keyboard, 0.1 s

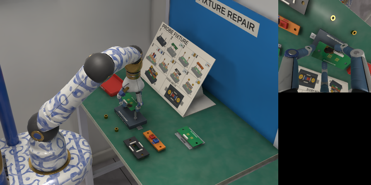R -24 1035 1312, -1 100 0, -50 0 87, 60, tips 0 -36 147, 33 19 146, -34 19 147. Base. Camera 1131, 0 60 80, 100 0 0

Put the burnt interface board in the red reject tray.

> a2 r9 w5 x15
